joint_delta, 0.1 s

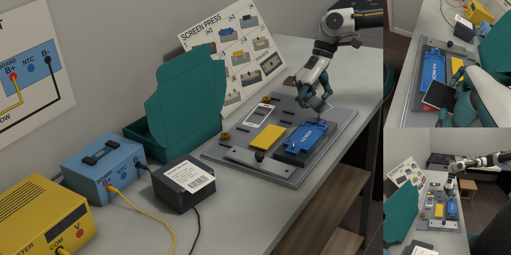R joints -7 60 97 89 -66 -45, 359 -421 88, -13 6 -99, 68 73 -5, 30, tips 16 16 107, 16 79 109, 7 43 68, -10 41 61, -21 40 55. Torso joints 444. Base. Camera 281 760 771, 31 -79 -53, -95 -29 -12

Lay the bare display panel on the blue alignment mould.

R437475613324632773497t500502500i500499500m500500500r500500500l500500500 B500500500
